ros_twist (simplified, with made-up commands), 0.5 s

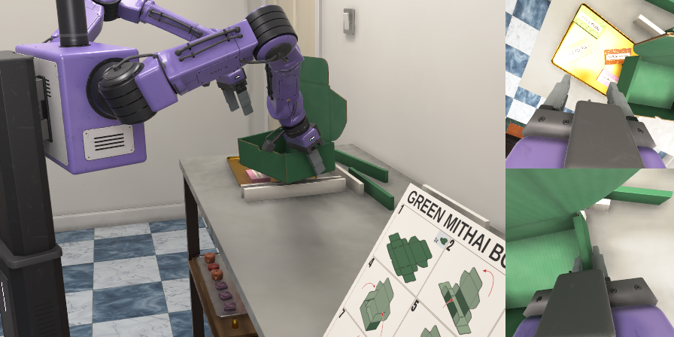R 607 -156 85, 47 -3 -88, -6 -100 0, 13. L 596 184 197, 34 -1 -94, -4 -100 0, 70. Base. Camera -410 -1378 539, 53 80 -27, 83 -56 -3

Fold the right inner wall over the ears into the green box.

right_twist: {linear: {x: -0.001, y: -0.002, z: -0.001}, angular: {x: 0.00, y: 0.00, z: 0.00}}
right_gripper: {position: 0.004}
left_twist: {linear: {x: 0.000, y: -0.001, z: 0.000}, angular: {x: 0.00, y: 0.00, z: -0.02}}
left_gripper: {position: 0.070}
cmd_vel: {linear: {x: 0.000, y: 0.000}, angular: {z: -0.581}}
